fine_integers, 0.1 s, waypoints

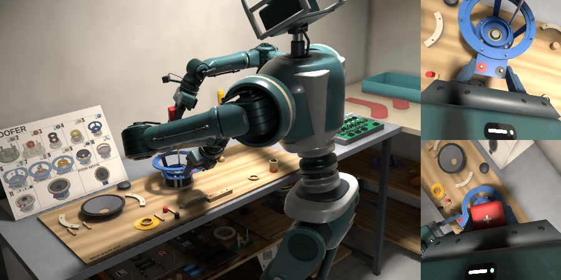R 516 -59 223, 35 35 -87, 71 -71 0, 42. L 388 13 93, 60 -22 -77, -34 -94 0, 63. Base. Camera -466 1262 776, 50 -79 -36, -86 -51 -6
51649,-5870,22312,-26472,-10952,-6935,4181,38776,1338,9338,28017,-4951,10172,6338,0,0,0

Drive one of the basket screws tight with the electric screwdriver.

51649,-5870,21112,-26507,-11007,-7023,3180,38777,1301,9363,27885,-4861,10204,5363,10,18,-5
